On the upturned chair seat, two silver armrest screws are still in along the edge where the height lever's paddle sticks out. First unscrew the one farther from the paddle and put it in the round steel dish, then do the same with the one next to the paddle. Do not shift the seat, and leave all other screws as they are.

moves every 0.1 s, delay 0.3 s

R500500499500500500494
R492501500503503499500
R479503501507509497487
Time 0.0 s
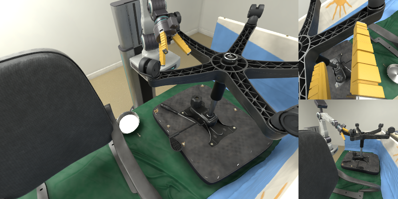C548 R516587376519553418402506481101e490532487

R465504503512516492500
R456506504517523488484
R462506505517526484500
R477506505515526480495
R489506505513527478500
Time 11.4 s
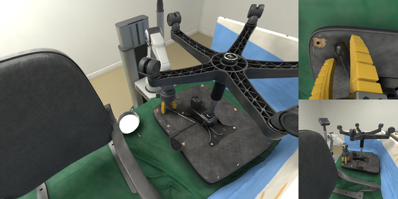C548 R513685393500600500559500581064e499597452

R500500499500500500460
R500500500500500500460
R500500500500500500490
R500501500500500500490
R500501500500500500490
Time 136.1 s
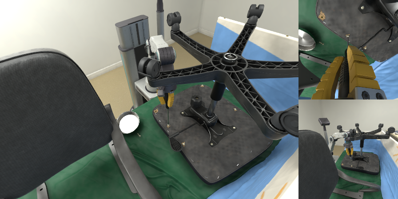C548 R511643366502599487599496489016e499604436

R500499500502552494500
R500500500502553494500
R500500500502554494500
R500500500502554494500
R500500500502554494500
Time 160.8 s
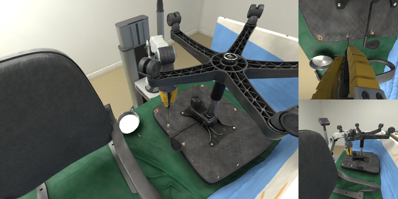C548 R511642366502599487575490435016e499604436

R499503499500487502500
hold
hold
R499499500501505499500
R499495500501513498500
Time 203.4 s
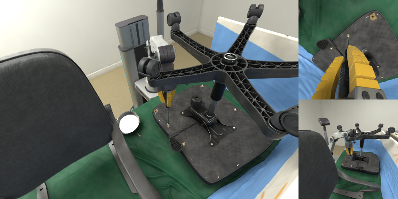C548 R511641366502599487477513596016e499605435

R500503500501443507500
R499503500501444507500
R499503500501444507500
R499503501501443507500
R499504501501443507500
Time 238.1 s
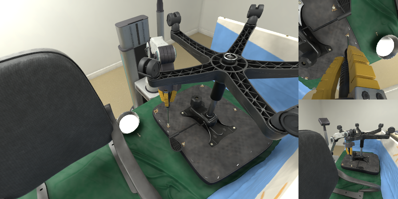C548 R510640366502599489410497457016e500606433

R506503501499444506500
R506503501499444507500
R506503501499444507500
R506503501499444507500
R506503501499444507500
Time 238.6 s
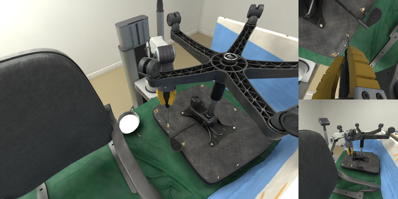C548 R510640366502599488492488401016e499606434

R506503501499444507500
R506503501499444507500
R505503501500448507500
R505503501500467505500
R504503501501488502500
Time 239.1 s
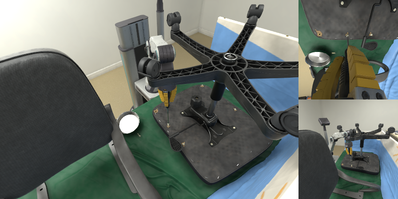C548 R510640366502599486582490444016e499605435

R504503501
hold
R504502501501501500500
R504498502502505499500
R504494502502513498500
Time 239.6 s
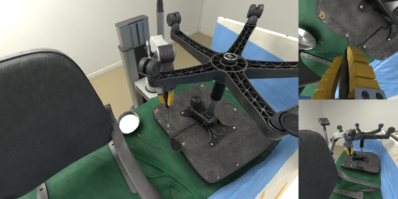C548 R510640366502599486599496490016e499605435

R503494502502530496500
R500498500502546494500
R500500499502553494500
R500500500502553494500
R500499500502553494500
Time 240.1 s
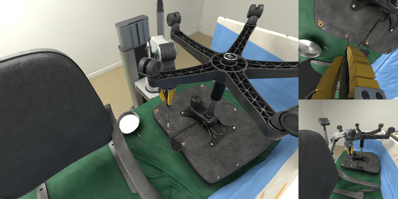C548 R511639366502599487591493458016e500606434

R500499500502554494500
R500500500502554494500
R500500500502554494500
R500500500502554494500
R500500500501554494500
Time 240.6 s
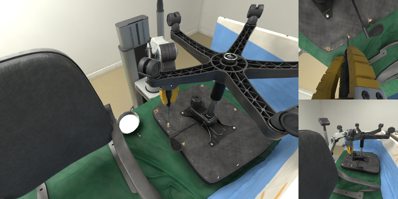C548 R512639366502599489522489403016e500607432

R500500500501554494500
R500500500501554494500
R500500500502554494500
R500499500501554494500
R500500500501554494500
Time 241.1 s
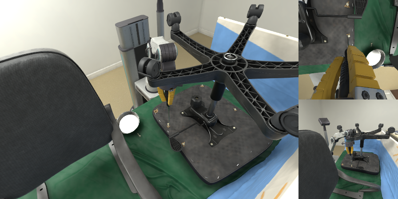C548 R512639366502599489422495438016e500607432

R500500500501555494500
R500500499501555494500
R500499500500554494500
R500499500500554493500
R500499500500554493500
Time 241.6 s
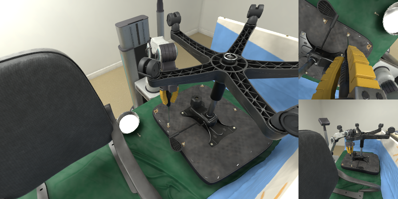C548 R512639366502599489406506535016e500607432

R500500500501554493500
R500500500501554493500
R500500500501554493500
R499500500501550493500
R499500500501531496500
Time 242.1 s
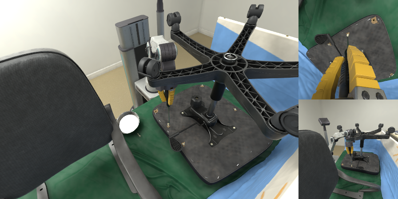C548 R512639366502599487481513597016e500606434

hold
R500500499500502500500
hold
hold
R498500501500500500500
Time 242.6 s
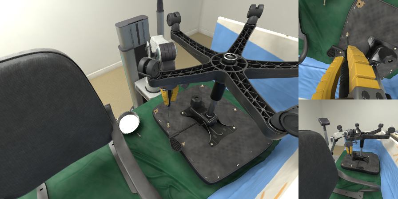C548 R512639366502599487539511592016e500605434

R497500501
R497499501500501500500
hold
hold
hold
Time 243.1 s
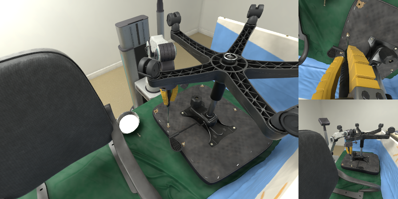C548 R511639367502599487539511591016e500605434

R501501500
R501503499
R501505499
R500506499500496501500
R500504500499477503500
R500502500499456506500
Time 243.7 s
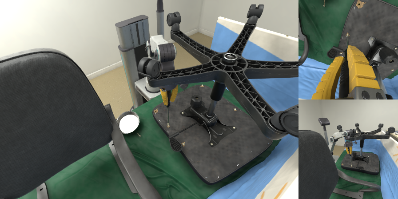C548 R511640366502599487540511591016e500605435

R500502499500447507500
R501502499500445507500
R501502499500444507500
R501502500500444507500
R501502500500445507500
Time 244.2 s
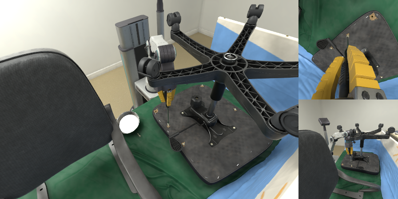C548 R511640366502599487477513596016e499605435

R501502500500445507500
R501502500500444507500
R502502501500444507500
R502502501500444507500
R502502501501444507500
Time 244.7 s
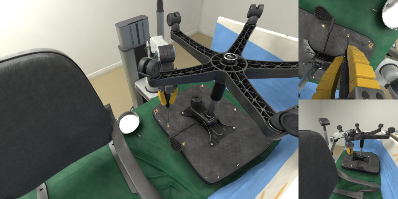C548 R510640366502599488404506528016e500605434

R502502501501444507500
R502503501501445507500
R502503502500445507500
R502503502500444507500
R502502501500444507500
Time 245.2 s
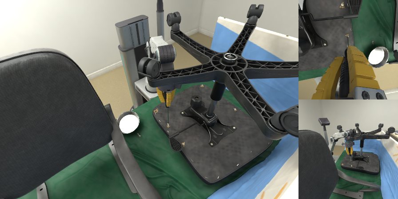C548 R510640366502599488427493432016e499606434

R502502501501444507500
R502503501500444507500
R502503502500445507500
R501503502500445507500
R501503501500444507500
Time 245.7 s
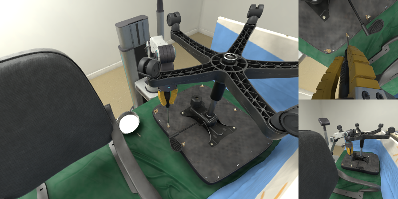C548 R510640366502599487523487403016e499605434

R501503501500444507500
R501503501500448507500
R501503501500467504500
R501503500501488502500
hold
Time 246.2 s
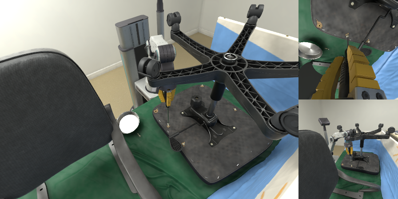C548 R511640366502599486595494470016e499605435

hold
R500498501501506499500
R500494501502514498500
R500494501502530496500
R500498500502545494500
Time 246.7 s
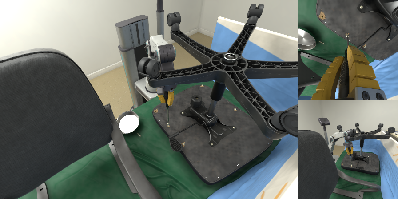C548 R511640366502599486599496488016e499605435

R500500500502552494500
R500500500502554494500
R500500500502554494500
R500500500502554494500
R500500500502554494500
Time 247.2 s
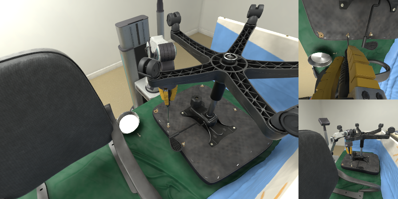C548 R511639367502599488566490426016e500606434

R500499500502554494500
R500499500502554494500
R500500500501554494500
R500500500501554494500
R500500500501554494500
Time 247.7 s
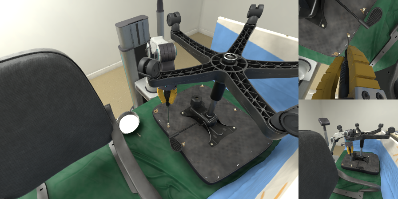C548 R511639367502599489481490402016e500606432

R500500500501554494500
R500500500501554494500
R500499500501554494500
R500500500501554494500
R500500500501554494500
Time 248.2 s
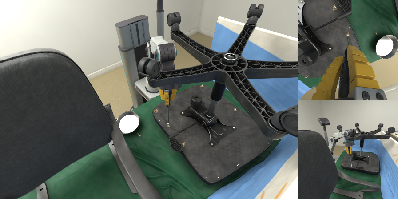C548 R511639367502599489403499475016e500606433

R500499500501554494500
R500499500500554493500
R500500499500554493500
R500500500501554493500
R500500500501554493500
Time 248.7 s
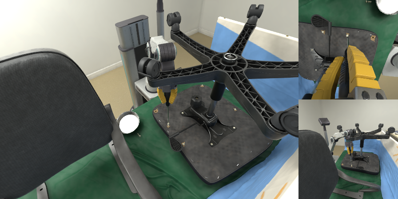C548 R511639367502599488428509569016e500606433

R500500500501554493500
R500500500501550493500
R500500499501531496500
R500499500500511498500
R500500500500502500500
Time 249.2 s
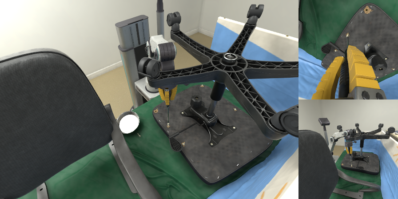C548 R511639367502599487522512597016e500605434

hold
R499500499500500500500
hold
hold
R499499500
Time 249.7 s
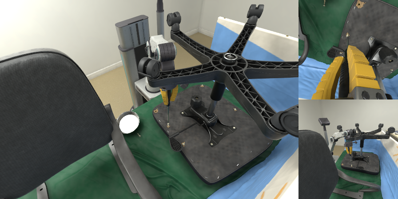C548 R511639367502599487540511591016e500605434

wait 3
R500502499
R501503499
R501505499
R500506499500497500500
R500504499500478503500
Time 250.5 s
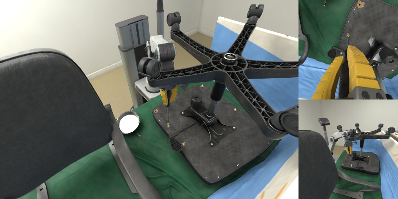C548 R511639366502599487540511591016e500605434

R500503499499457506500
R500503499499446507500
R500503499499444507500
R500503499500444507500
R500503499500444507500
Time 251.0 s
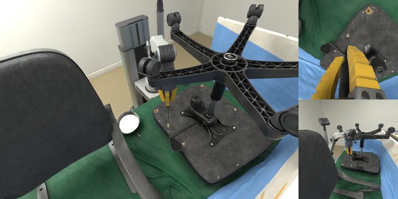C548 R511640366502599487508513599016e500605435

R500503499500444507500
R500503500500444507500
R500503500500444507500
R500503500500445507500
R500503500501445507500
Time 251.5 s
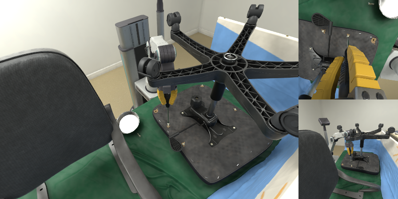C548 R511640366502599487412508547016e500605434

R500503500501444507500
R500503500500444507500
R501503501500444507500
R501503501500444507500
R501503500500444507500
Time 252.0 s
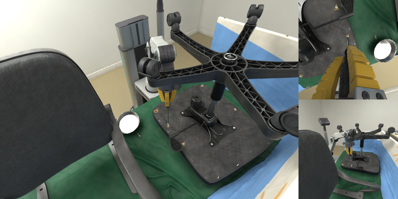C548 R510640366502599488414495449016e500606434

R501503500500444507500
R501503500500444507500
R501503501500444507500
R500503501500444507500
R500503501499444507500
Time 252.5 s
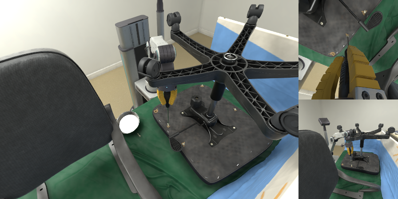C548 R510640366502599487491488401016e500606434

R500503500499444507500
R500503500499444507500
R500503500500448507500
R500503500500467505500
hold
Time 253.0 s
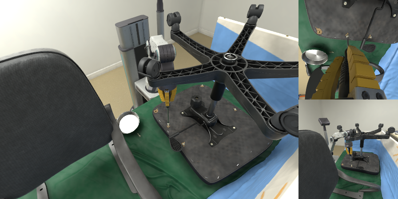C548 R511640366502599486587491451016e499605435

hold
R500503499501499500500
hold
hold
R500499500501506499500
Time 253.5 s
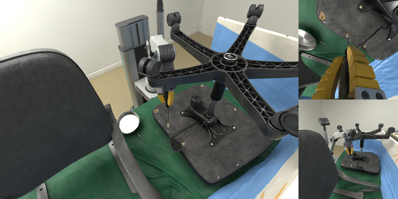C548 R511640366502599486599496489016e499605435

R500495501501514498500
R500494501502530496500
R499497500502545494500
R499500499502552494500
R500500500502554494500
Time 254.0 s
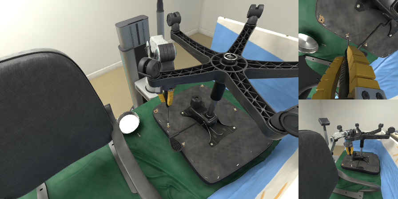C548 R511639366502599487596494474016e500605434

R500500500502554494500
R500500500502554494500
R500500500502554494500
R500500500502554494500
R500500500502554494500
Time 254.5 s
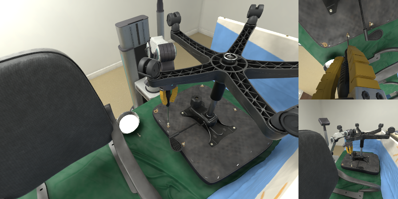C548 R511639366502599488531488406016e500606433

R500500500501554494500
R500500500501554494500
R500499500501554494500
R501499500501554494500
R501500500501554494500
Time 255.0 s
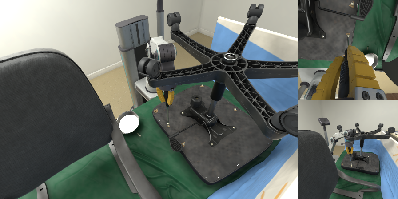C548 R511639366502599489443492418016e500607432

R500500500501554494500
R500500500501554494500
R500499500501554494500
R500499500501554494500
R500500499500554493500
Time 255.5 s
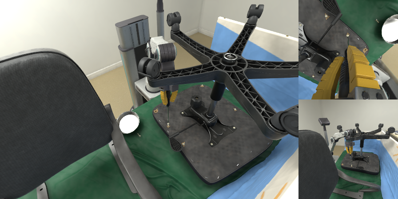C548 R511639366502599489401504516016e500607432

R500500499500554493500
R500500500501554493500
R500500500501554493500
R500500500501554493500
R499499500501550493500
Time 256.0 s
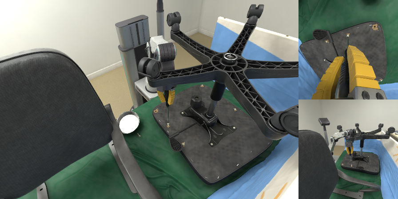C548 R511639366502599487462512592016e500606433

R499500500501531496500
R500500500500511498500
R500500500500502500500
hold
R500500500500500500500
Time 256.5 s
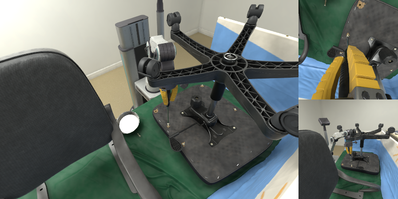C548 R511639366502599487539511591016e500606434

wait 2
R499500499
R499502499
R500505499
R500505500500497500500
R500504499500477503500
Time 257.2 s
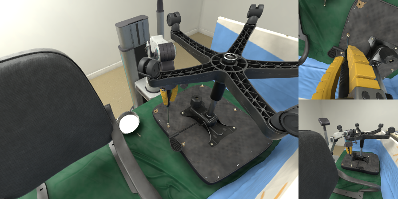C548 R511639366502599487540511591016e500605434

R500504499500456506500
R500502499499447507500
R500502500499445507500
R500502499500445507500
R500502499500445507500
